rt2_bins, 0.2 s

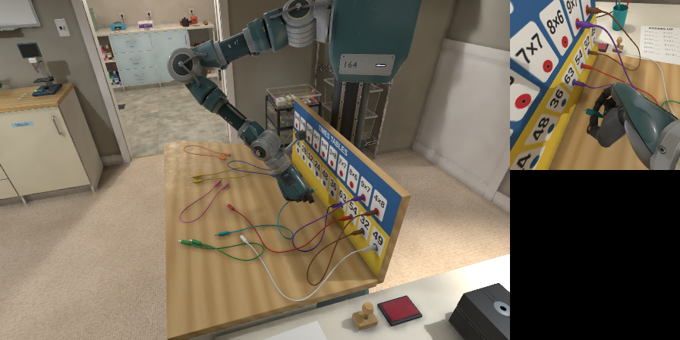R 197 -101 96, -52 35 -78, 81 50 -31, 1, tips 18 35 106, 19 56 108, 6 45 62, -10 43 56, -22 42 51. Base. Camera 963 -49 689, -80 -24 -55, -26 96 -4

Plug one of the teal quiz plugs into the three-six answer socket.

0 119 145 119 128 129 127 255 128 128 128 128 128 128 128 128 128 128 128 128 128 128 128 128 128 128
